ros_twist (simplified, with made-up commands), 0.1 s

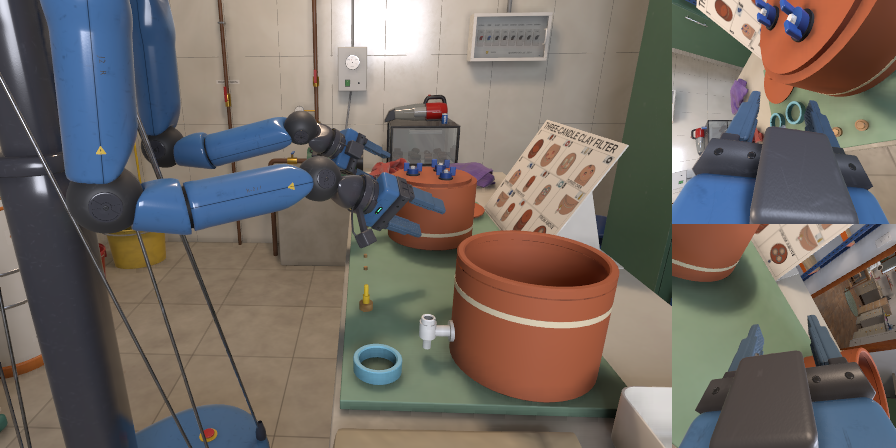R 552 -142 949, 91 8 -41, 39 -50 77, 62. L 558 167 977, 87 11 -48, -42 -36 -83, 62. Base. Camera 216 -897 1223, 20 92 -33, 98 -22 -1

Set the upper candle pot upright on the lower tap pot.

right_twist: {linear: {x: 0.068, y: 0.077, z: -0.033}, angular: {x: -0.45, y: -0.46, z: 0.23}}
right_gripper: {position: 0.062}
left_twist: {linear: {x: 0.033, y: 0.048, z: -0.082}, angular: {x: 0.40, y: -0.50, z: -0.11}}
left_gripper: {position: 0.062}
cmd_vel: {linear: {x: 0.000, y: 0.000}, angular: {z: 0.00}}
